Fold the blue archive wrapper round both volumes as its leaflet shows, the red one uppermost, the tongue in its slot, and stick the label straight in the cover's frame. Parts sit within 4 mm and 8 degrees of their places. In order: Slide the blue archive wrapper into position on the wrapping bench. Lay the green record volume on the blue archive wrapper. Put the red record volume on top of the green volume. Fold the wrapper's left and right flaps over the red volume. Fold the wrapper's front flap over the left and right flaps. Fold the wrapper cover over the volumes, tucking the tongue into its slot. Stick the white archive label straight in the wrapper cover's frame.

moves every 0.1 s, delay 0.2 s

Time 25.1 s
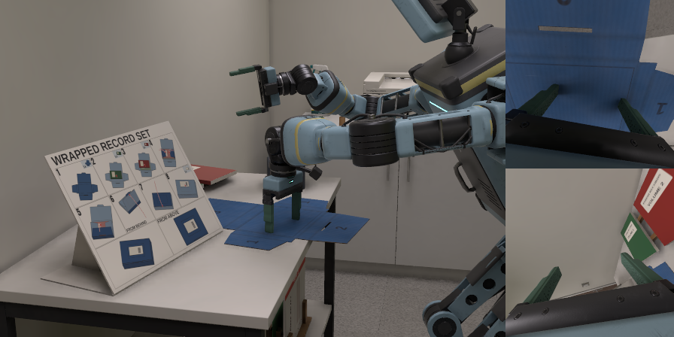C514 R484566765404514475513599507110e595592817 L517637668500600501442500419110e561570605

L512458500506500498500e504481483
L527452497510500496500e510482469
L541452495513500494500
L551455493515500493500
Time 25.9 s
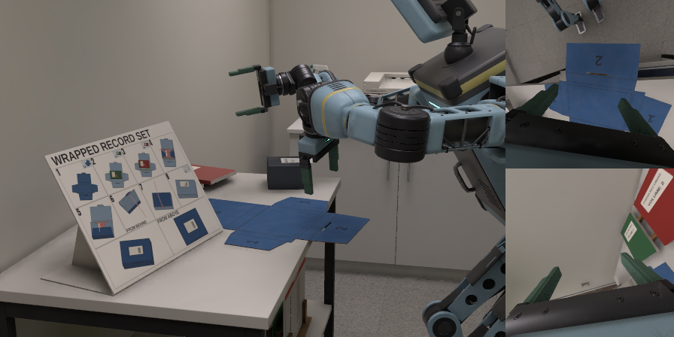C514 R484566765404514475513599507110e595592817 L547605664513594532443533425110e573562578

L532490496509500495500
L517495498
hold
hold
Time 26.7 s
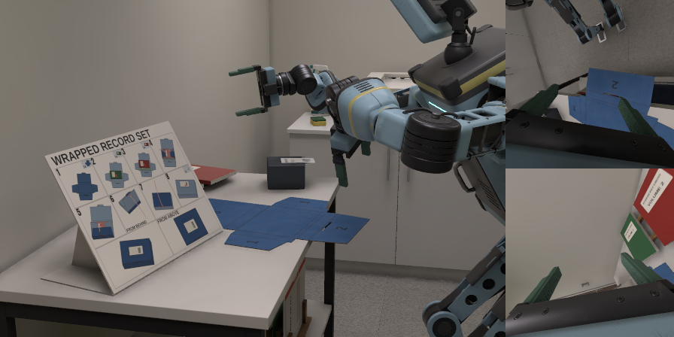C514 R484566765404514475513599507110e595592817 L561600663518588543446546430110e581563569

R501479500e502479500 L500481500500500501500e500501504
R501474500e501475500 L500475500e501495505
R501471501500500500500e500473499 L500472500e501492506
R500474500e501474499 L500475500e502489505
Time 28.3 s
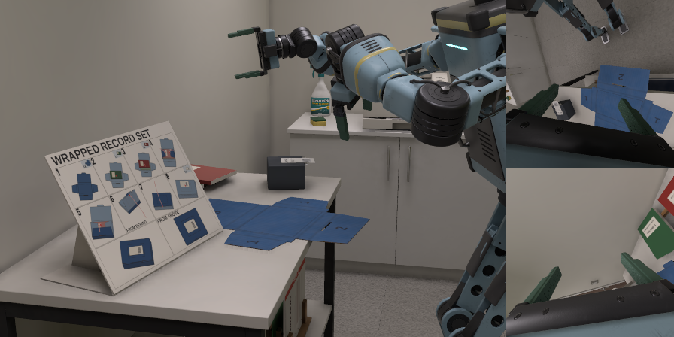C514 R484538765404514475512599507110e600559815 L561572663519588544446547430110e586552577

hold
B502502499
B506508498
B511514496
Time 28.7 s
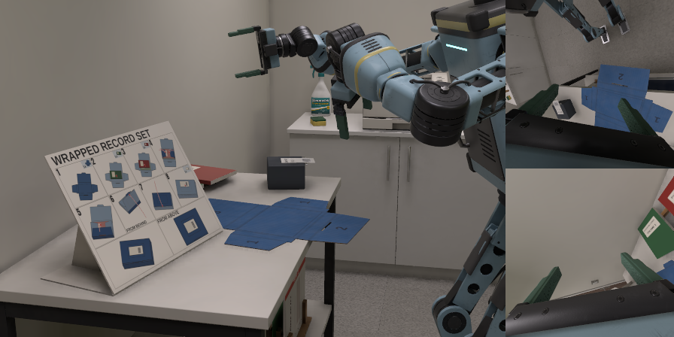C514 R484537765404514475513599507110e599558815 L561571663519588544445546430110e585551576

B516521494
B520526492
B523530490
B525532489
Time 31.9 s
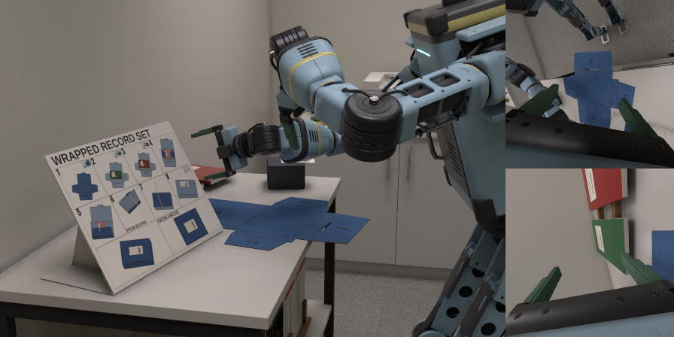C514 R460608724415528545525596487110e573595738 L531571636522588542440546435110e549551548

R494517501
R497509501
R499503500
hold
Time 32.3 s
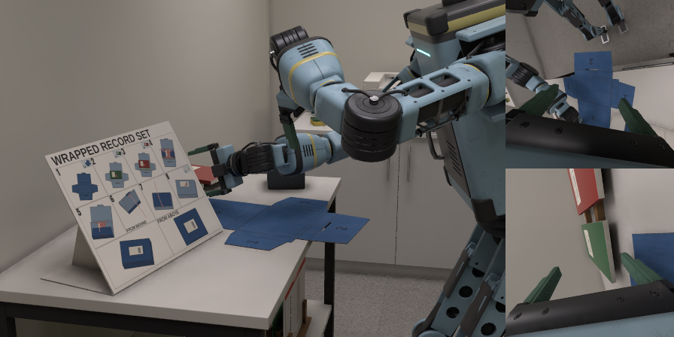C514 R457616724417529547526596486110e572595734 L531571636522588542440546435110e550551548

hold
hold
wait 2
R492504500
R485507501
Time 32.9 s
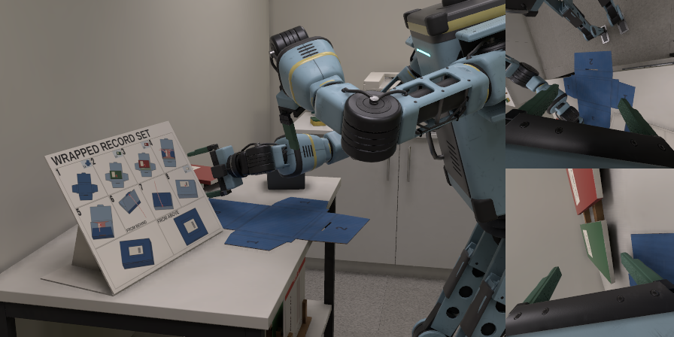C514 R457616724417529547526596486110e572595734 L531571636522588542440546435110e550551548

R484505502
R485504504500499500500
R485502506
R486501508
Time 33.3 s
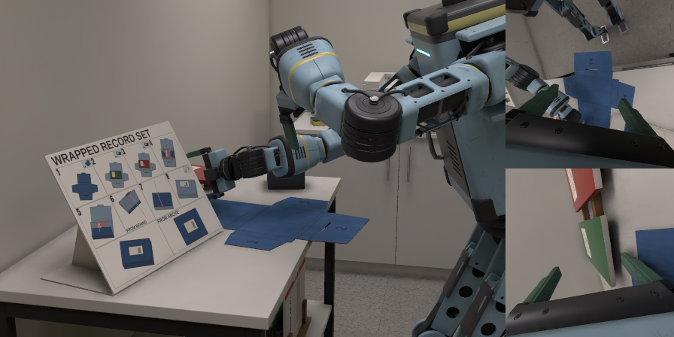C514 R450619725416529546526596486110e567591730 L531571636522588542440546435110e549551548

R488500506
R492500505
R495500503
R497500502500500500475
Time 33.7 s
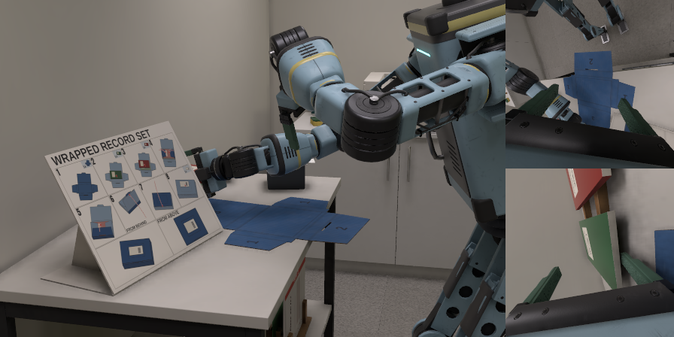C514 R445619728416529546526596486110e563587727 L531571636522588542440546435110e549551548

R499500500
R501500499500500500460
R502499498500500500464
R502500499500500500460
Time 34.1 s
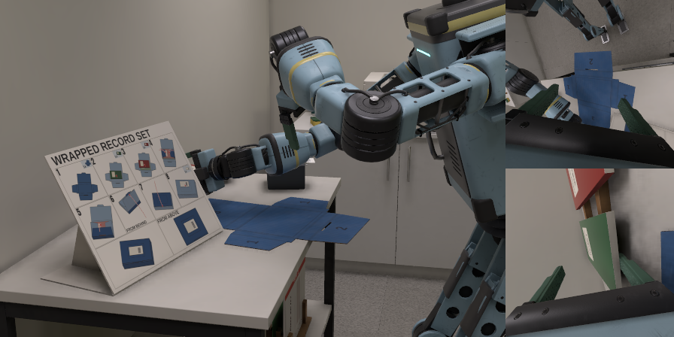C514 R444619728416529546526596486082e562587727 L531571636522588542440546435110e549551548

R502500499500500500468
R502499499500500500463
R502500499
R502500499
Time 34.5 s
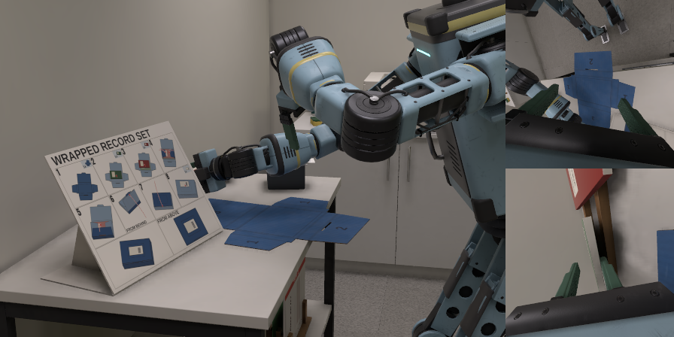C514 R445619728416529546526596486024e563587728 L531571636522588542440546435110e549551548

hold
hold
R501500500500500500484
hold
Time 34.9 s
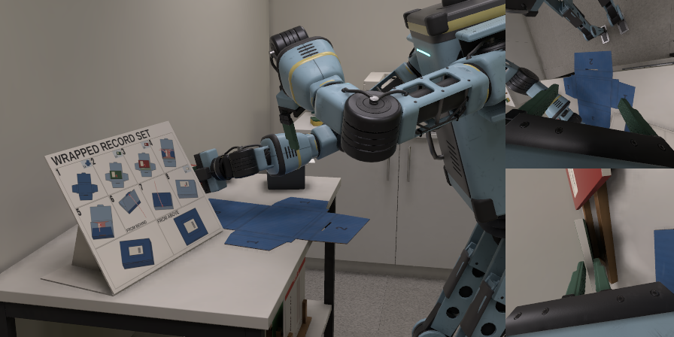C514 R446619727416529546526596486016e563588728 L531571636522588542440546435110e550551548

hold
hold
hold
hold
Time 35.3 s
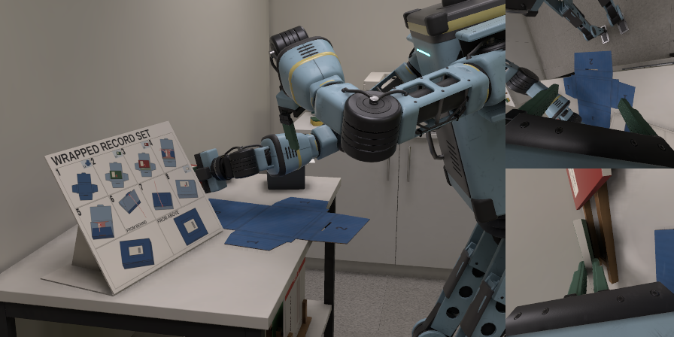C514 R446619727416528546525596486012e564588728 L531571636522588542440546435110e550551548

R502486501499499496500
R504471503499497493500e503498523
R507456505499494490500e503494532
R511449504500491488500e502490534
R514454502499488487500e502487534
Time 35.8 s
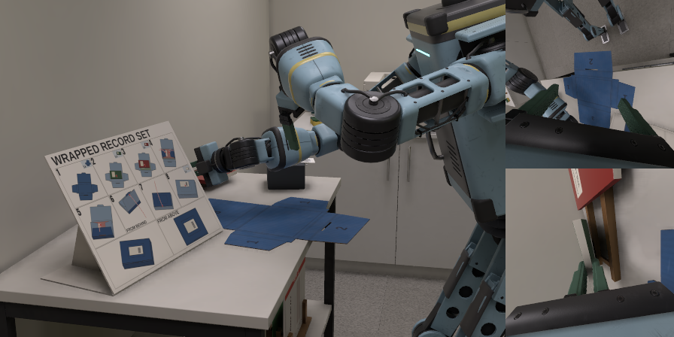C514 R448611728417536543533593486012e565587736 L531571636522588542440546435110e549551548

R516464500499485486500
R519473497499483487500
R521478494498482489500
R522484491498480491500
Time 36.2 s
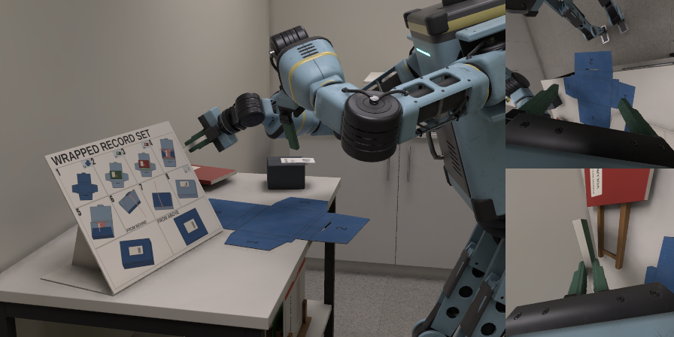C514 R455594729421555526556583493012e566581750 L531571636522588542440546435110e550551548

R523487489498479493500
R525490487497480495500
R526491485497479496500
R528493484496478497500
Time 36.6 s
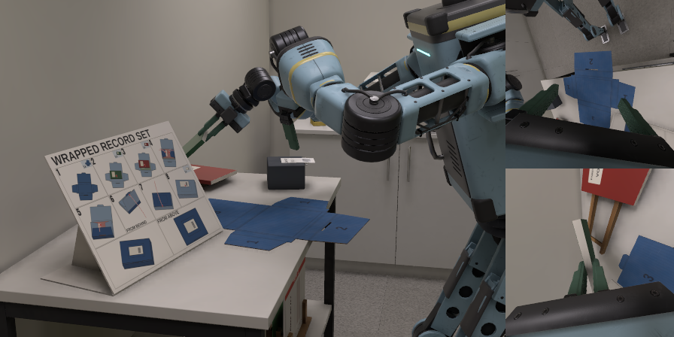C514 R465589724426567500567574510012e571578761 L531571636522588542440546435110e550551548

R529494483496479499500
R531495482495479501500
R532495481494479503500
R534497481494479504500
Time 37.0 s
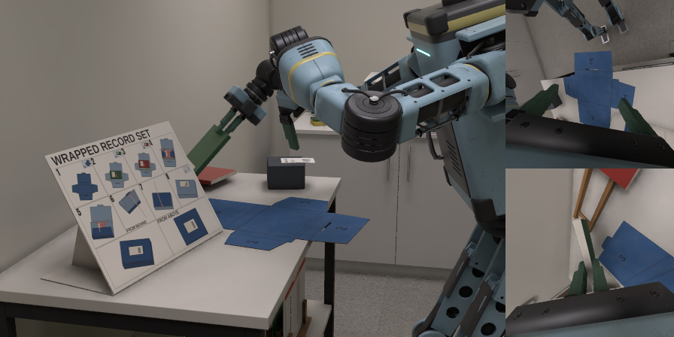C514 R478587717434570473564572527012e578578770 L531571636522588542440546435110e550551548

R536499481494479505500
R538501481492480506500
R540505481491480507500
R542511482491481509500
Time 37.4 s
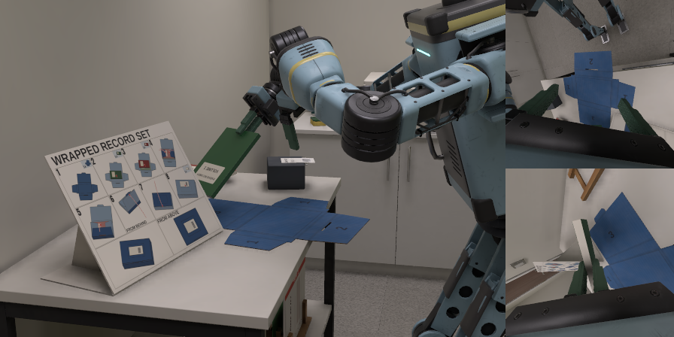C514 R494587709443563447549578539012e589579777 L531571636522588542440546435110e550551548

R543518483490483510500
R542528484490485509500
R538535487491488508500
R529537491493492506500
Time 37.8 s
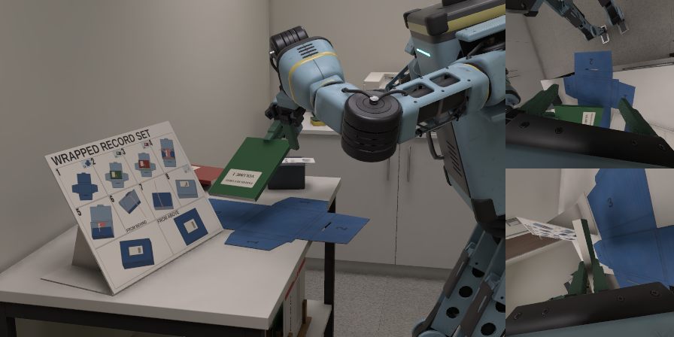C514 R513594701454547424528588538012e606583781 L531571636522588542440546435110e550551548

R519534495495495505500
R512527496496497503500
R508519497498498502500
R504510499
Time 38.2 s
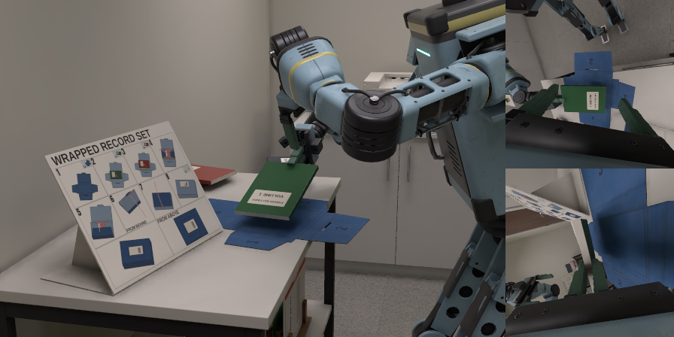C514 R525610698460535416516594532012e617590778 L531571636522588542440546435110e550551548

R501503500
R500500500
R500499500498500500500
hold
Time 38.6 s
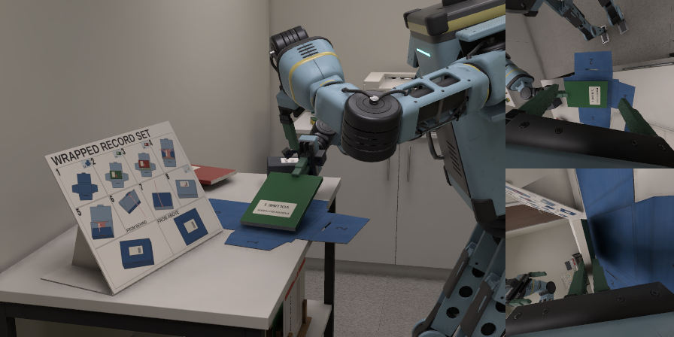C514 R525613698460535415515593532012e618591777 L531571636522588542440546435110e550551548

R500499500499500501500
R500499500499500501500
hold
hold
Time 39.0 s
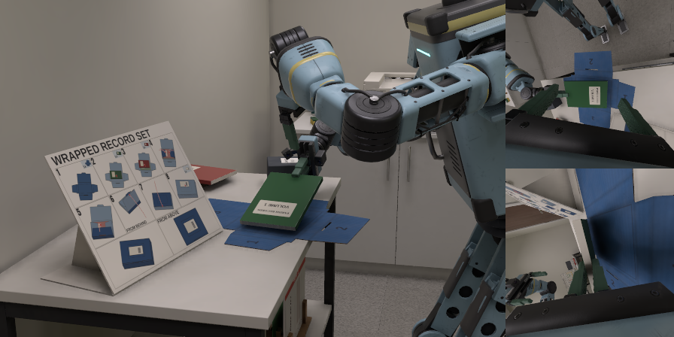C514 R525613698460535415515594531012e618592777 L531571636522588542440546435110e550551548

R498504496
R495508493499499501500
R496508495
R499506499500500500510
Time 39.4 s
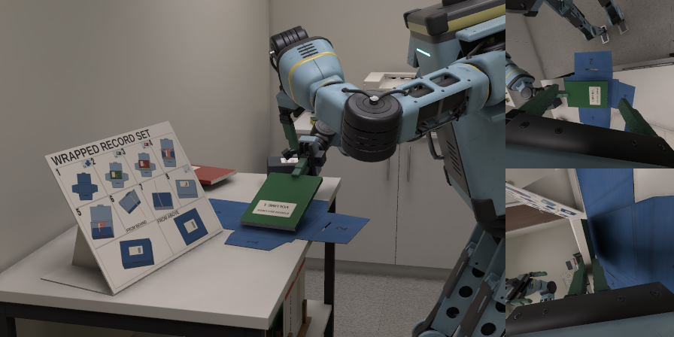C514 R525615697460534415515594531012e617593775 L531571636522588542440546435110e550551548

R501505500502500499504
R501505500503500498500
R500505500505500497500
R500507501507500496510
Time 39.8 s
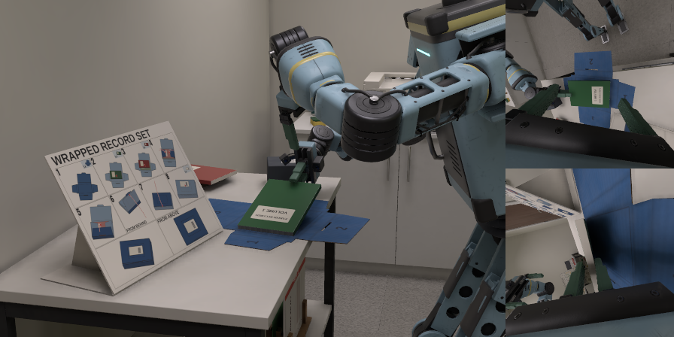C514 R524617696461536415515593533016e616593775 L531571636522588542440546435110e550551548

R500509501509500496500
R500510500510500496511
R499512500510500496500
R499513500510500495504
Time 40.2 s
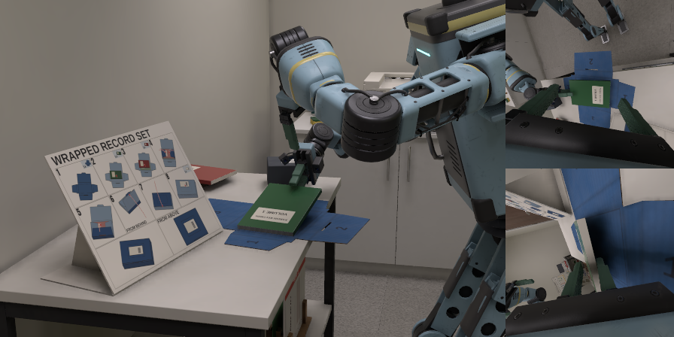C514 R524621696463547420520588543033e612591776 L531571636522588542440546435110e550551548

R500513500509500495500
R500512501507500497500
R501509502505500498500
R502505503503500498500
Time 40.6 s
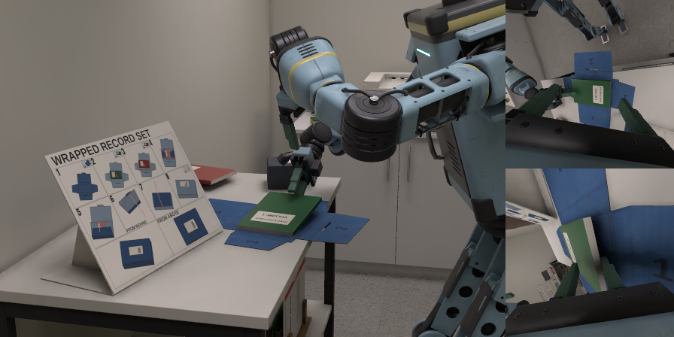C514 R524627696467561428525580555041e608591776 L531571636522588542440546435110e550551548

R503502505502500499500
R504500507
R504499508
R504499508
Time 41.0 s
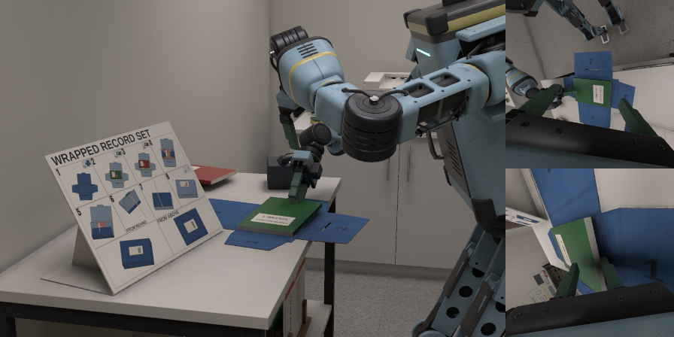C514 R525629698468564430527577559041e609590777 L531571636522588542440546435110e550551548

R504497509
R505494511
R506489512
R505486512
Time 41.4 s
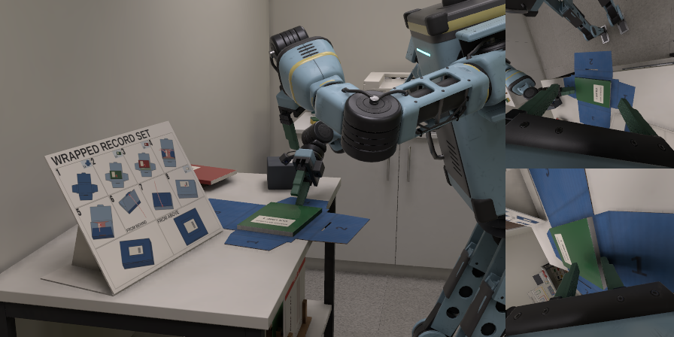C514 R527628702468564430527577559041e611587780 L531571636522588542440546435110e550551548

R503490507
R501496503
hold
hold
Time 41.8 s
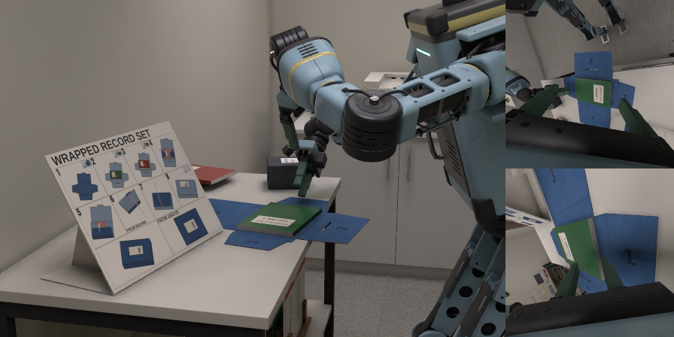C514 R529623706468564431527577559041e613583783 L531571636522588542440546435110e550551548

hold
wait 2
R499490505502505499500
R496480510505512497540
R491476515509519495540
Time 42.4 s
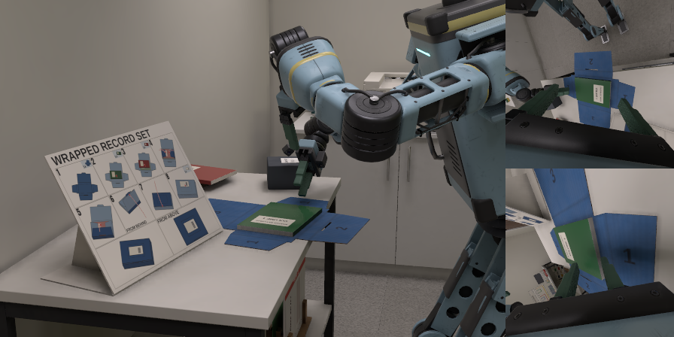C514 R528622707466565432529576559041e613582784 L531571636522588542440546435110e550551548

R486478519511524495540
R481481521512528496540e488505494
R478484522511530497537e483512487
R477486522510531499500e479514484
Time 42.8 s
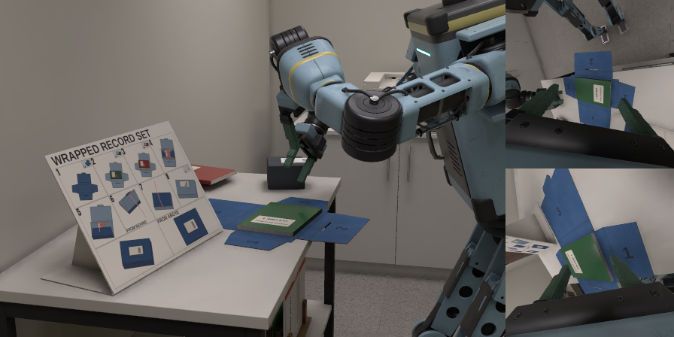C514 R523612714452577457554564555088e610580785 L531571636522588542440546435110e550551548

R476489522510531500500e476515480
R475492522509531502500e474516477
R475493522509530504500e474514476
R476496522509530505500e475513474
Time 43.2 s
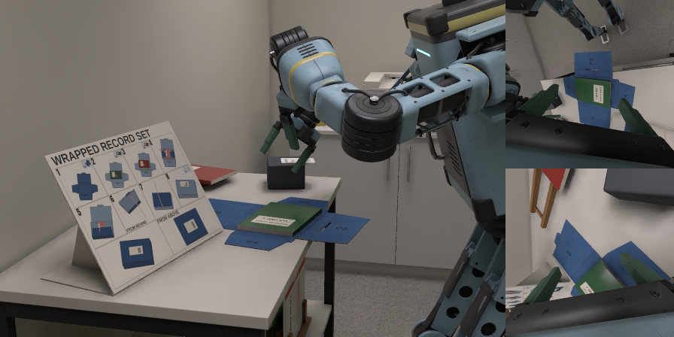C514 R512607724440580494575558532110e600586777 L531571636522588542440546435110e549551548

R475495522509530507500
R474498522509530509500
R474500522509529510500
R475500522510527512500
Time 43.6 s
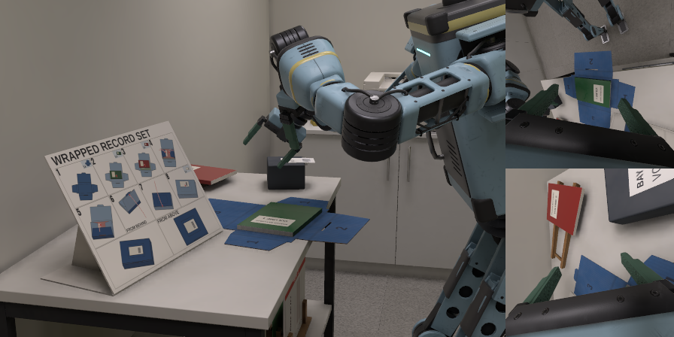C514 R501604734438572532577564504110e589591766 L531571636522588542440546435110e550551548

R475501522510526514500
R475503522510526516500
R475506522510525517500
R476508522511522517500
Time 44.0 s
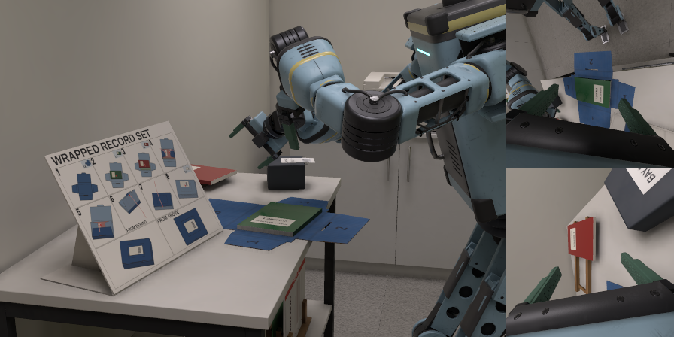C514 R489604745445553565559580485110e580593754 L531571636522588542440546435110e550551548

R477510521511519517500
R481513519509515514500
R485515516507511511500
R490516512504506506500
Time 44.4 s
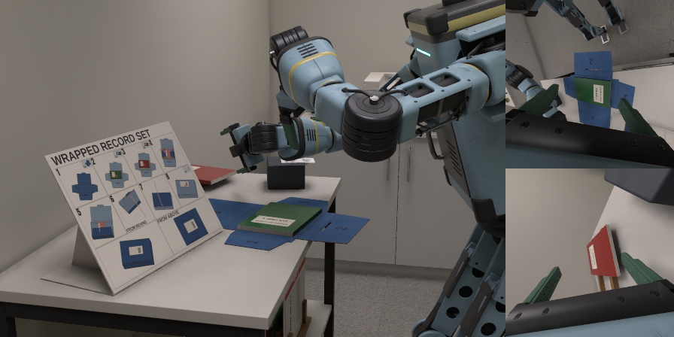C514 R479608754458530586531593483110e572592742 L531571636522588542440546435110e550551548

R493516509
R497511505
R499505502
hold
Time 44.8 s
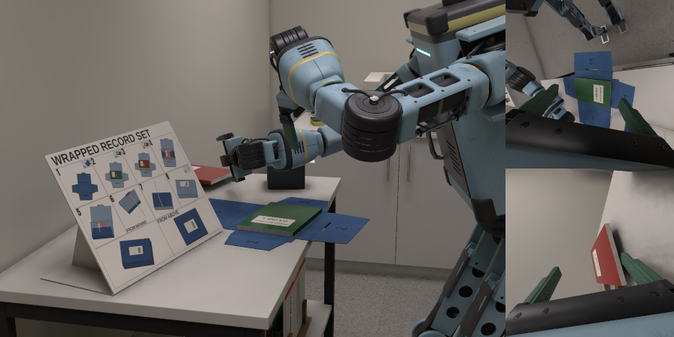C514 R476613758461524589525596485110e568590738 L531571636522588542440546435110e550551548

R500501500500500500500
hold
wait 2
R493507499500499500500
R487514500500498500500
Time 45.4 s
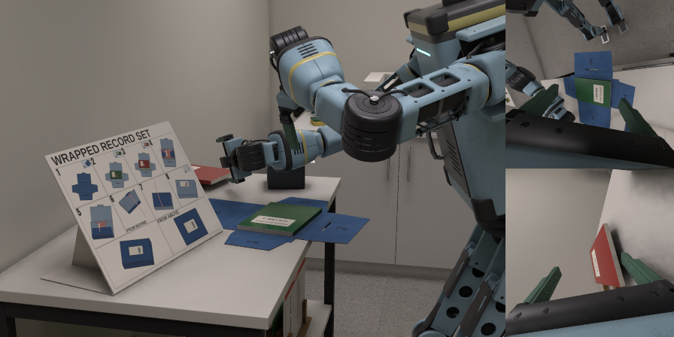C514 R476614758461524589525596485110e569590738 L531571636522588542440546435110e550551548

R485512503
R486508507500499500500
R486504509500499500500
R486502509
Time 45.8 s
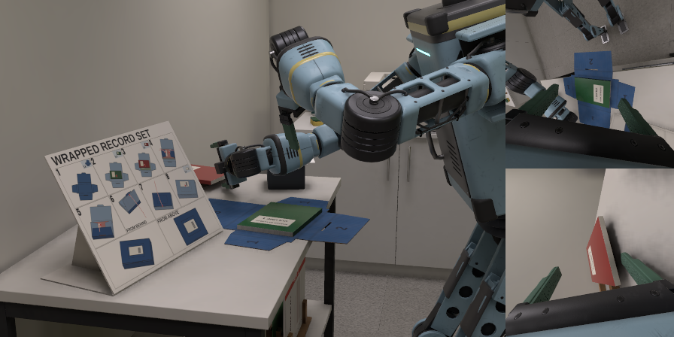C514 R469619760459524588525596486110e564587733 L531571636522588542440546435110e550551548

R488500506
R492500504
R495501502
R497500502500499500475
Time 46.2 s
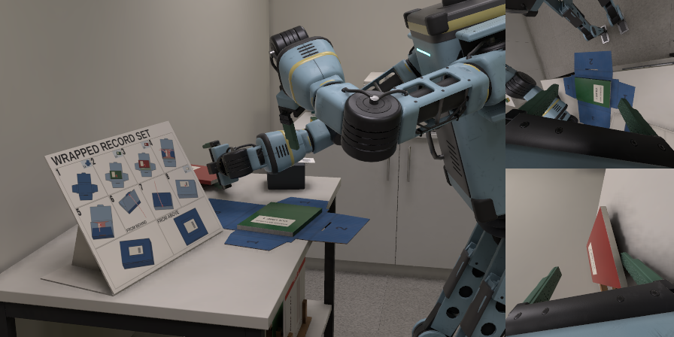C514 R464619763459524588526596486110e559582729 L531571636522588542440546435110e550551548

hold
R501501500500500500460
R501500499500500500467
R502500498500500500460
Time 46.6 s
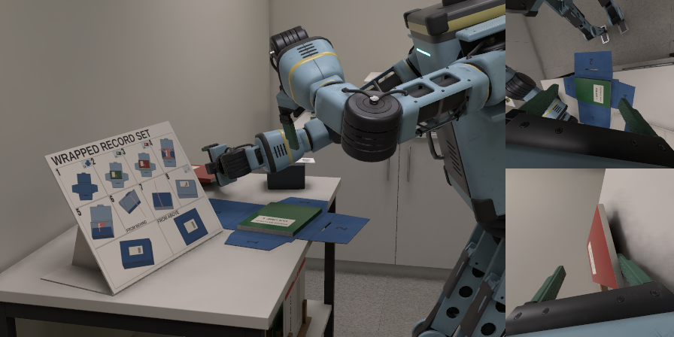C514 R464619763459524588526596486079e559582728 L531571636522588542440546435110e550551548

R503499499500500500471
R502500499500500500466
R502500499
R502499498500500500478
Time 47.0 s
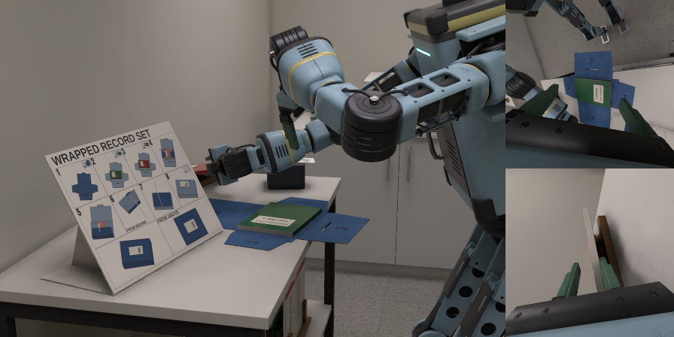C514 R465619763458524588526596486022e560583729 L531571636522588542440546435110e550551548

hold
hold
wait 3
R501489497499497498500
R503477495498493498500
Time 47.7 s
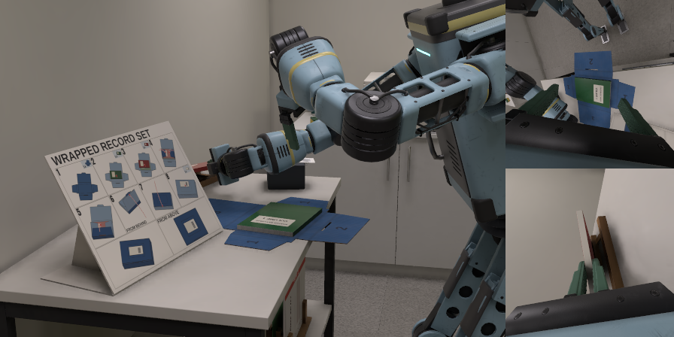C514 R465619762458524588525596486012e561584730 L531571636522588542440546435110e550551548

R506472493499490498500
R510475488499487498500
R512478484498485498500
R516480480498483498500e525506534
